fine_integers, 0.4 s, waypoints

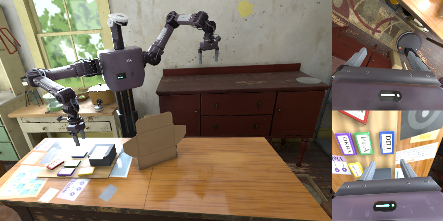R 369 -387 116, 0 1 -100, -90 43 0, 66. L 366 488 454, 0 0 -100, 0 -100 0, 110. Base. Camera 1502 -285 743, -84 33 -42, 40 92 -7
36938,-38711,11589,-16690,26547,97,6574,36625,48836,45358,-31376,-9,44,11000,0,0,0

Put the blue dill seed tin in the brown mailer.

35096,-42635,11624,-16135,26897,96,6574,36568,48804,45388,-31368,-10,56,11000,7,-3,-1
